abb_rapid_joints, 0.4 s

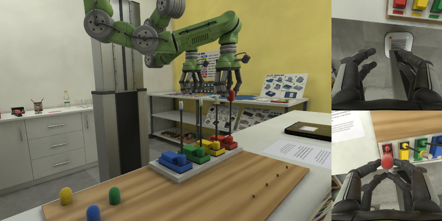R joints -42 2 57 46 131 133 -83, 431 123 991, 1 0 -100, -23 -97 -1, 21, tips 18 -17 146, 18 20 146, -18 6 146, -18 -5 146. L joints -8 -61 46 127 58 -145 153, 221 180 993, 0 0 -100, -4 -100 0, 49, tips 18 33 147, 18 -32 147, -18 -32 147, -18 32 147. Torso joints 833. Base. Camera 775 -579 1057, -69 71 -17, 72 69 -3
T_ROB_R: MoveAbsJ [-42.5,1.9,57.4,46.1,131.1,132.6,-83.2], vmax, fine, tool0;
T_ROB_R: g_MoveTo 21.2;
T_ROB_R: Set_thumb [18.3,-16.9,145.7];
T_ROB_R: Set_index [18.4,20.3,145.9];
T_ROB_R: Set_middle [-18.4,5.9,146.1];
T_ROB_R: Set_ring [-18.4,-5.4,146.3];
T_ROB_L: MoveAbsJ [-7.6,-61.3,46.2,126.5,57.5,-144.9,153.1], vmax, fine, tool0;
T_ROB_L: g_MoveTo 49.3;
T_ROB_L: Set_thumb [18.4,32.8,146.5];
T_ROB_L: Set_index [18.4,-32.5,146.6];
T_ROB_L: Set_middle [-18.4,-32.5,146.6];
T_ROB_L: Set_ring [-18.4,32.5,146.6];
Set_torso [833.0];
Set_base [0.0,0.0,0.0];

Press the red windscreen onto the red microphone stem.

T_ROB_R: MoveAbsJ [-42.4,1.7,59.1,45.5,130.0,134.5,-84.5], vmax, fine, tool0;
T_ROB_R: g_MoveTo 28.4;
T_ROB_R: Set_thumb [18.3,-22.4,145.8];
T_ROB_R: Set_index [18.4,25.0,146.0];
T_ROB_R: Set_middle [-18.4,11.9,146.4];
T_ROB_R: Set_ring [-18.4,-11.0,146.5];
T_ROB_L: MoveAbsJ [-7.6,-61.4,46.2,126.6,57.5,-145.0,153.2], vmax, fine, tool0;
T_ROB_L: g_MoveTo 49.6;
T_ROB_L: Set_thumb [18.4,33.2,147.0];
T_ROB_L: Set_index [18.4,-32.4,146.9];
T_ROB_L: Set_middle [-18.4,-32.4,146.9];
T_ROB_L: Set_ring [-18.4,32.4,146.9];
